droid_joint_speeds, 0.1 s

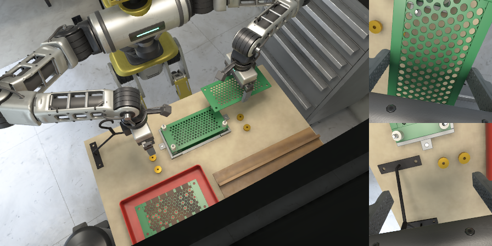R joints 116 42 -106 117 109 -83 -18, 370 -139 142, -1 0 -100, 100 0 -1, 110. L joints 103 61 -92 130 100 -93 -21, 329 213 121, 0 1 -100, -100 0 0, 105. Torso joints 349. Base. Camera 705 -120 850, -41 14 -90, 43 90 -5

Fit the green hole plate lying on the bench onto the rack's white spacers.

[0.00, 0.00, 0.00, 0.00, 0.00, 0.00, 0.00, 0.00, -0.05, -1.04, 0.10, -0.47, 0.05, 0.05, 0.57, 0.14, 0.000, 0.000, 0.000, 0.00]
